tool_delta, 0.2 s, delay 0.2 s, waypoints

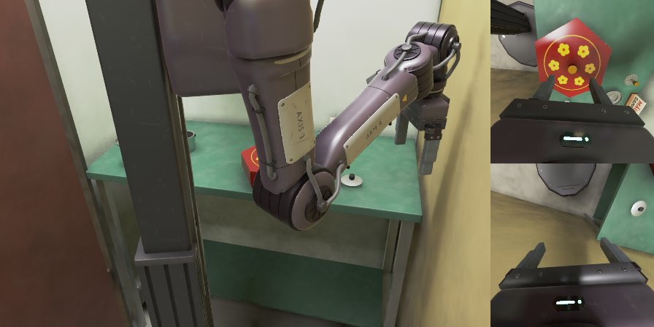R 303 394 692, 0 100 0, -5 0 100, 110. L 66 482 1038, 0 100 0, 30 0 96, 68. Base. Camera 642, -3 50 86, 100 5 0

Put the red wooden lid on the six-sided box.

R499500500500500500500 L500500491500501501500 B500500500
